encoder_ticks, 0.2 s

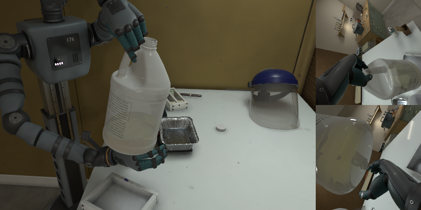R joints 49 18 -84 59 -107 -42 -92, 583 46 160, 25 90 34, 96 -27 0, 73, tips 15 3 124, 21 90 126, 4 91 125, -12 91 122, -27 93 108. L joints 120 -10 -79 32 70 -90 13, 575 -18 438, 12 35 -93, -94 34 0, 0, tips 15 -42 123, 17 -52 124, 6 -45 63, -10 -43 55, -22 -42 51. Torso joints 791. Camera 1076 -379 643, -66 58 -48, 66 75 1
2603,2250,1097,2720,834,1567,998,73,15,3,124,21,90,126,4,91,125,-12,91,122,-27,93,108,3415,1935,1150,2415,2840,1028,2196,0,15,-42,123,17,-52,124,6,-45,63,-10,-43,55,-22,-42,51,791

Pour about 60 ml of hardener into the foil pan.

2603,2251,1098,2723,836,1568,996,73,15,3,124,21,90,126,4,92,125,-12,91,122,-27,93,108,3418,1913,1144,2404,2831,1006,2242,0,19,-76,102,24,-20,104,6,-45,63,-10,-43,56,-21,-41,51,791
